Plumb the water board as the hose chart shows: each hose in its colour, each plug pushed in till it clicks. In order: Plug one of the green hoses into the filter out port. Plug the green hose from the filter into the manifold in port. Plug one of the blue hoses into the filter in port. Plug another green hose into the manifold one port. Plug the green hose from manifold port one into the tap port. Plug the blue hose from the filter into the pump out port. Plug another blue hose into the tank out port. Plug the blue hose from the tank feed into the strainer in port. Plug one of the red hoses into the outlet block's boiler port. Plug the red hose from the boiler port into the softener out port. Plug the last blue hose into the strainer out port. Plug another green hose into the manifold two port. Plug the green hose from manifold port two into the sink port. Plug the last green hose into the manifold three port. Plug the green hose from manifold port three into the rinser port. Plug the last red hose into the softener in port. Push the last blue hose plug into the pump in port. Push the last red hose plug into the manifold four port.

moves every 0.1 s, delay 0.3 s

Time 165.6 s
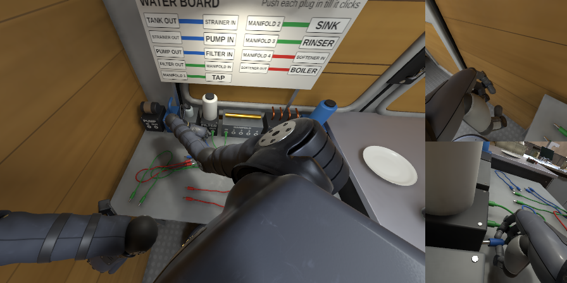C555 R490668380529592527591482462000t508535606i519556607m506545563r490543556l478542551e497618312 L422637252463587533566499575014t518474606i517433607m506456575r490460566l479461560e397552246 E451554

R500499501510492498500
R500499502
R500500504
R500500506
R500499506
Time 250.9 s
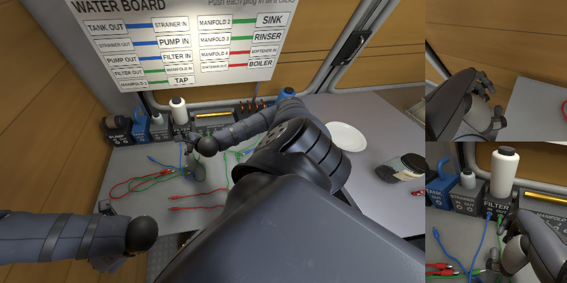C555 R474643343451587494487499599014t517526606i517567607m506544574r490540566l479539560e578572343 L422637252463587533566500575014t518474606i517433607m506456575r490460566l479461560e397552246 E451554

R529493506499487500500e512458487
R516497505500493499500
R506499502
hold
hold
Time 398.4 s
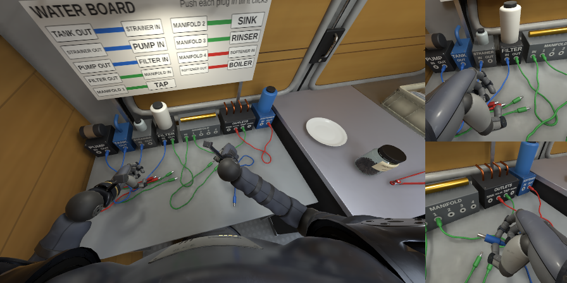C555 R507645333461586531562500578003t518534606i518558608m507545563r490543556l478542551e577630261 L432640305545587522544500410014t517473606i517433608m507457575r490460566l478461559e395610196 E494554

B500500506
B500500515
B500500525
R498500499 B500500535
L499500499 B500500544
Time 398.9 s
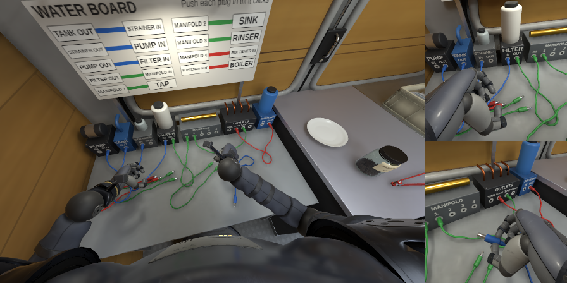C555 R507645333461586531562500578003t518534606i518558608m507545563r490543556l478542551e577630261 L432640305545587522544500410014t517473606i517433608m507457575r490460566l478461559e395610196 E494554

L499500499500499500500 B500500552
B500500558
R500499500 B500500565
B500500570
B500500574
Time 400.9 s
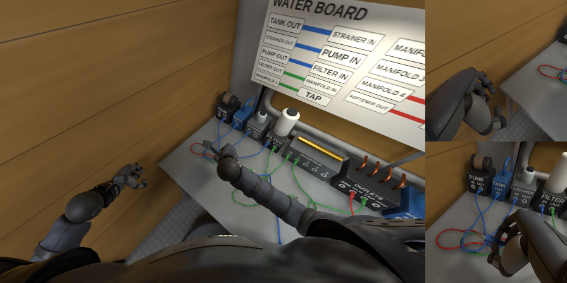C555 R507644333461587531562500578003t518534606i518558608m507545563r490543556l478542551e577630260 L432640304545587522545500411014t517473606i517433608m507457575r490460566l478461559e396610196 E494554

hold
hold
hold
hold
hold
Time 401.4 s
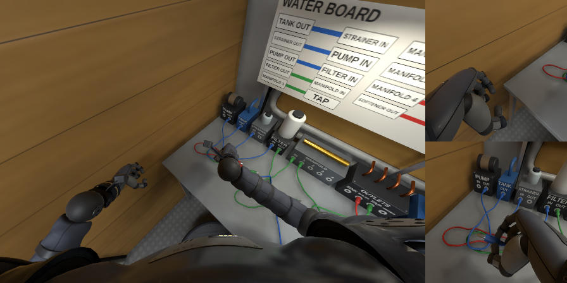C555 R507645333461587531562500578003t518534606i518558608m507545563r490543556l478542551e577630261 L432640305544587522545500411014t517473606i517433608m507457575r490460566l478461559e396610196 E494554

hold
E494500
E471500
E439500
E409500
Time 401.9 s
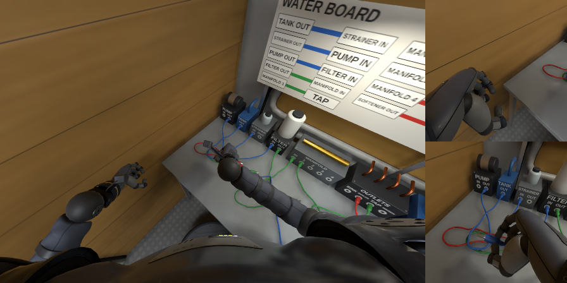C555 R507645333460587531562500579003t518534606i518558608m507545563r490543556l478542551e577630261 L432640304544587523546500411014t517473606i517433608m507457575r490460566l478461559e396610195 E494554

E391500
E392500
E412500
E445500
hold
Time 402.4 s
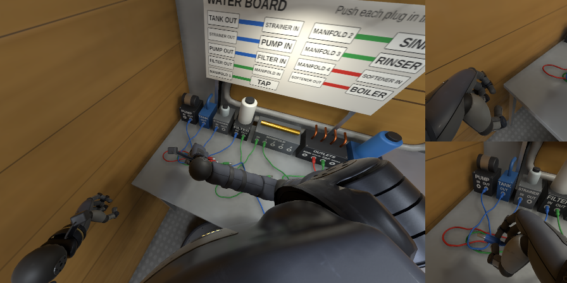C555 R467645328452587513527500596003t518534606i518558608m507545563r490543556l478542551e559630289 L409640272532587538576500435014t517473606i517433608m507457575r490460566l478461559e418610158 E471554

hold
hold
hold
hold
hold
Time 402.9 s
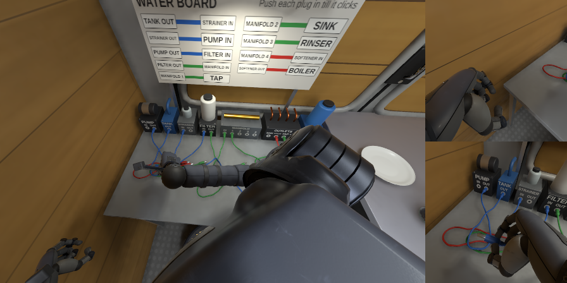C555 R444645317450586501502500600003t518534606i518558608m507545563r490543556l478542551e543630302 L401640248522587545590500456014t517473606i517433608m507457575r490460566l478461559e439610140 E457554

R503502505499507500500t499504497
R506504512498514500500
R509506517496521500500
R511508521495526500500e485505486
R512509523495529500500t500505498i501493496e483504487
R512509524496529501500t501506497i502492495e481503487
R512509524496529501500t501508496i502491494e481502488
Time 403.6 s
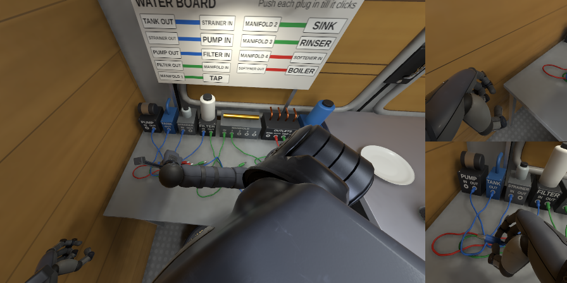C555 R446646322450587507521504598003t517534606i518558608m507545563r490543556l478542551e540631298 L401640248522587545590500457014t517473606i517433608m507457575r490460566l478461559e439610140 E457554

R512509523495530502500t501506497i502492496e479501490
R512509523496530503500t501508496i502491495
R512509524497529503500t501506497i501492496
R512508525497529503500t501508496
R512509524497529504500t500507497
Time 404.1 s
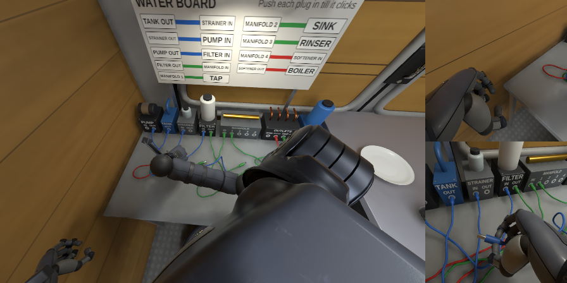C555 R454652337458587527573515566003t517534606i519558607m507545563r490543556l478542551e528633290 L401640248522587545590500457014t517473606i517433608m507457575r490460566l478461559e439610140 E457554

R511509524498529504500t501508496i502491495e478495503
R511510525498528504500t501507497i502492496e482493511
R510513531498524504500t501505498i501494497e484492516
R510516536498519503500t501504498e486491517
R507517536498512502500t501506497i500493496e489491518
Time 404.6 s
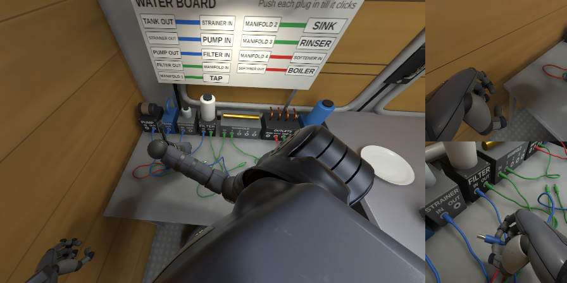C555 R460656350470586541595522522003t517534606i519558608m507545563r490543556l478542551e518631289 L401640248522587545590500457014t517473606i517433608m507457575r490460566l478461559e439610140 E457554

R505517533499505501500t501507496i501492496
R504515528499501501500t502509495i502491495
R503512523499500500500t501510495i502490494
R501507513t502511494i502488493
Rt502512494
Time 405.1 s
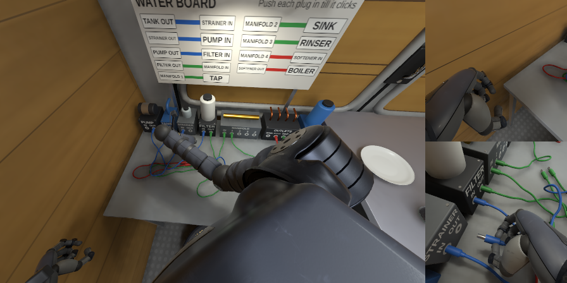C555 R465666370479587546596527491003t517534606i519558608m507545563r490543556l478542551e511626300 L401640248522587545590500457014t517473606i517433608m507457575r490460566l478461559e439610140 E457554

Rt501510495i502490494
Rt500506497i500493497
Rt500504497i500495497
hold
Rt501504498
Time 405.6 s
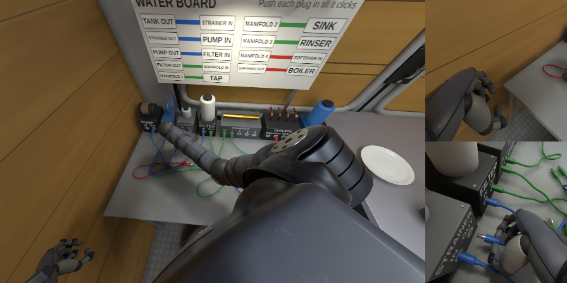C555 R466669374479587545596527491002t517534606i519558607m507545563r490543556l478542551e510624302 L401640248522587545590500457014t517473606i517433608m507457575r490460566l478461559e439610140 E457554

hold
hold
R500500505496502501500
R500500510493504501500
R500500510495503500500
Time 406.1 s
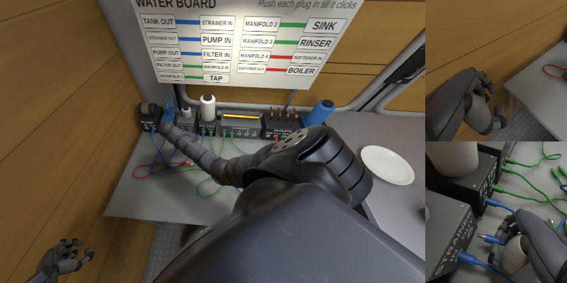C555 R466669374479587545596527491003t517534606i518558607m507545563r490543556l478542551e510624302 L401640248522587545590500457014t517473606i517433608m507457575r490460566l478461559e439610140 E457554

R501501507
R501500506
R500499505
R500499503
hold
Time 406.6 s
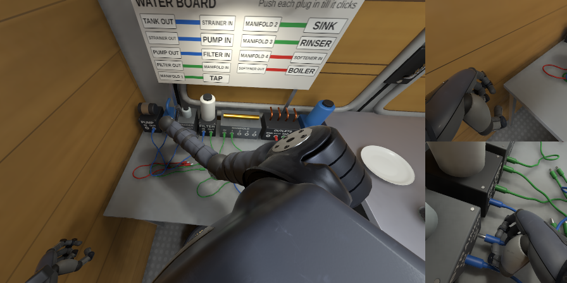C555 R466669378481590540595527486003t517534606i518558607m507545563r490543556l478542551e507621306 L401640248522587545590500457014t517473606i517433608m507457575r490460566l478461559e439610140 E457554

hold
hold
R501501502507502499500t501508496i502491496r500500501
R501501504513503499500t501509495i502490495
R500500507510502499500t502510495i502489495
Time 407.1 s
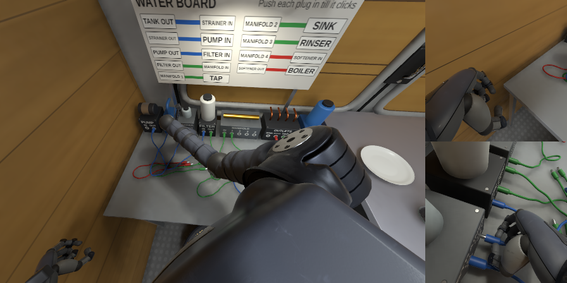C555 R466669379481590540595527486003t517534606i518558607m507545563r490543556l478542551e507621308 L401640248522587545590500457014t517473606i517433608m507457575r490460566l478461559e439610140 E457554

R500499510t501508496i501491496
R501500507t501503499i501497499
R500499501t500499500i500501500
R500499493501497500500t501498500i500502500
R500499487501495500500
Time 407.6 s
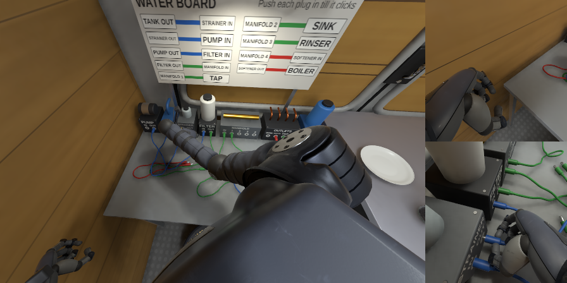C555 R466669382483584552595527486002t516534606i518558608m507545563r490543557l478541551e507622307 L401640248522587545590500457014t517473606i517433608m507457575r490460566l478461559e439610140 E457554

R500500489t500499500
Ri500501500m500500502r500499501l500499501
R499500499t501501500m500499506r500498503l500499504
R499500500t501504500i500496500m499499511r500498509l501498508
R500500500500499500500t500505500i500495500 L500500500
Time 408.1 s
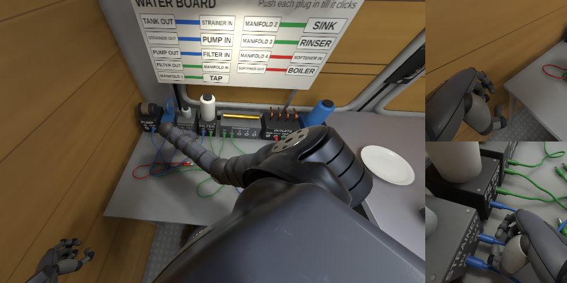C555 R466669378481583552596527491005t517532606i518560608m507545563r490543557l478541551e510624303 L401640248522587545590500457014t517473606i517433608m507457575r490460566l478461559e439610140 E457554

Rt500504500i500495500m500500505
R500500500i501495500l500500501
Rt500498500i500499499
Rt501507495i502491494m500500499r500500499l500500499
R501500501t502517489i503483488m500500497r500500497l500500497 L500500501
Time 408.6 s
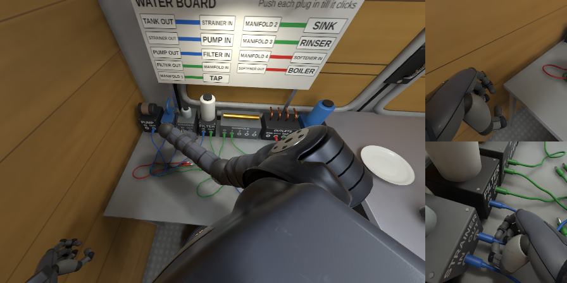C555 R466669378481583552596527492000t517536606i518557608m506543574r490541565l479539559e510624303 L401640248522587545590500457014t517473606i517433608m507457575r490460566l478461559e439610140 E457554

Rt503522485i505479484l501500497
Rt503521486m500500497r500500497
R500499502t503521486i505479484m500500497r500500497l501501498
R500500503m500500497l501500498
R500499507t503522485i505478484m500500497r500500497l500500498
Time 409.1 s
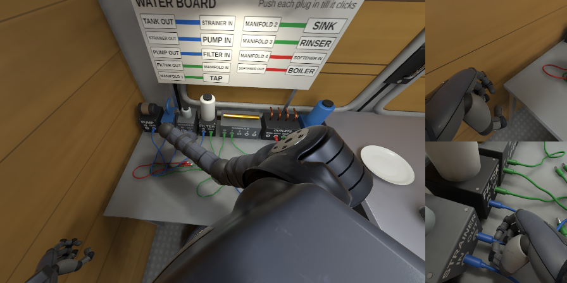C555 R466669377481583552596527492000t518537605i519555608m506543571r490541563l479539557e510624303 L401640248522587545590500457014t517473606i517433608m507457575r490460566l478461559e439610140 E457554

R501499511m500500497l500500498
R501499515m500500497r500501497l500500498
R502499517
R502499515t504522485m500501498r500501498l500501498
R501499514
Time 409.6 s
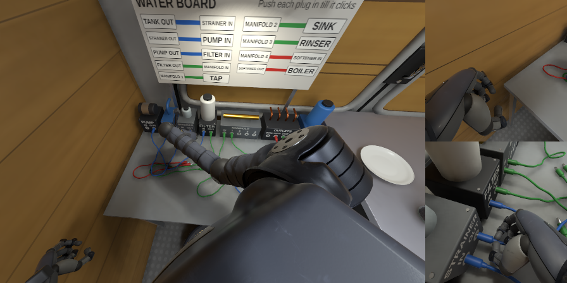C555 R466669379481584552596527492000t517538606i519555608m507544566r490540559l479540554e509624305 L401640249522587545590500457014t517473606i517433608m507457575r490460566l478461559e439610141 E457554

R501500507
R500500500m500501499r499501499l500501499
R500501498
Rt504523484i506477482r500502499
R500500499
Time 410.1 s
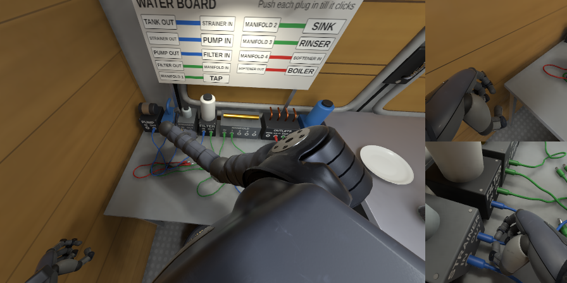C555 R466669379481583552596527492000t517538606i519555608m507545564r490541557l478541551e510624304 L401640248522587545590500457014t517473606i517433608m507457575r490460566l478461559e439610140 E457554

R499500499 L500500499
hold
Rt503517490i504484488m500500502r500499502l500499501
Rt501503496i501499495m500499504r500498506l501499503
Rt500493501i499510499m500499509r500499506l501498507
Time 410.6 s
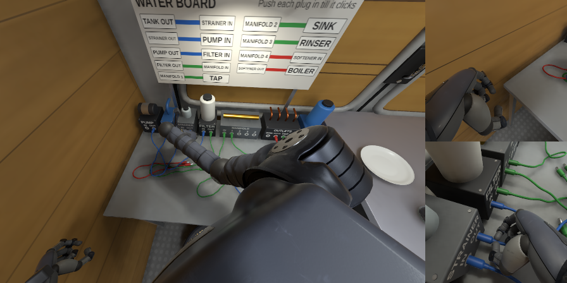C555 R466669379481583552596527492000t517537607i519554609m507545563r490543556l478541551e510624303 L401640248522587545590500457014t517473606i517433608m507457575r490460566l478461559e439610140 E457554

Rt500490500i499512499m500499505r500499504l500499505
Rt499490501i498511501
Rt499496500i499504500m500500504r500500502l500500502
R501500501i500500501r500500502
Rt500501500i500499500
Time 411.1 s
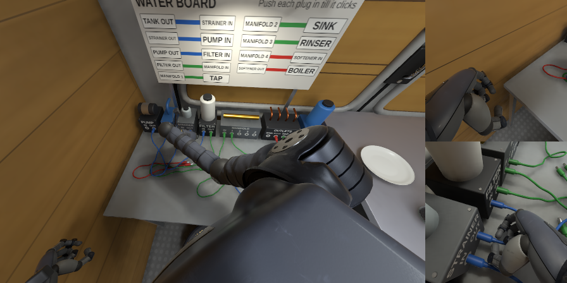C555 R466669378481583552596527492006t518532606i518562607m507544571r490542562l479539556e509624303 L401640248522587545590500457014t517473606i517433608m507457575r490460566l478461559e439610140 E457554

R501499500i500499500r500500502l501500501
R501497498e504501502
R503489493r500499501l500500501
R505479485500499500500r500499501
R503472475500493499500
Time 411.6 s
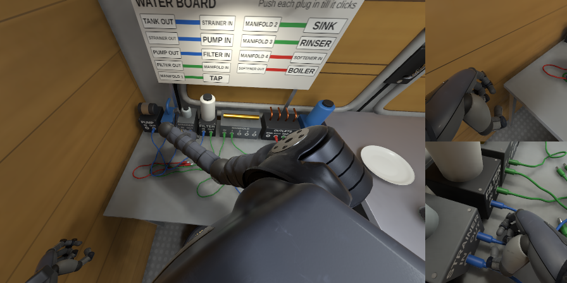C555 R466668378481583552596527492012t517528606i517566608m507544574r490541565l479539559e510624303 L401640248522587545590500457014t517473606i517433608m507457575r490460566l478461559e439610140 E457554

R499471467500485497500t500498500i500501500
R493478465500478496500
R488487466501473495500i500501500e523508491
R486492468501471495500e524507495
R486493468501471495500e523505496
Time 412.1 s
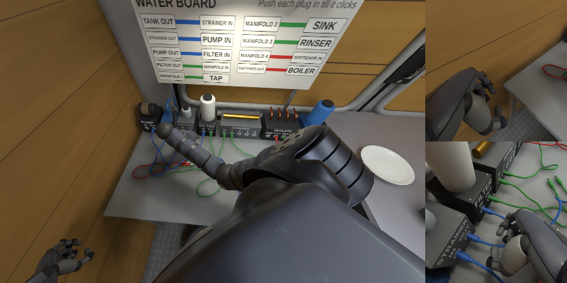C555 R466656366475584548597525507013t517528606i517566608m507544574r490540566l478539560e518629297 L401640248522587545590500457014t517473606i517433608m507457575r490460566l478461559e439610140 E457554

R486493468502471496500e523504498
R486493468503471496500e522502500
R486493468503471496500e521501502
R485493468503470497500e519500505
R485493468504470498500e519499506
